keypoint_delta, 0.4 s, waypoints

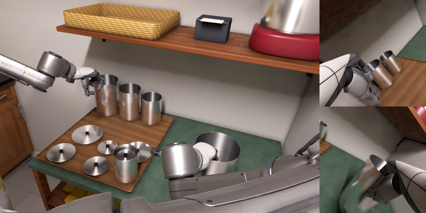R 156 545 518, 19 96 22, 62 -29 73, 0, tips 18 45 134, 23 60 134, 6 58 135, -11 62 130. L -259 487 892, 17 96 21, -63 27 -72, 6, tips 17 -34 123, 18 -67 123, 7 -47 80, -11 -44 71. Base. Camera 733, 3 52 85, 100 -5 0

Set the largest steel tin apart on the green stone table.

R434498549492500509485500513t503531484i500485494m500489494r501497499 L500500499503498503497500497t500500500i500500500m500500500r500500500 B500500500
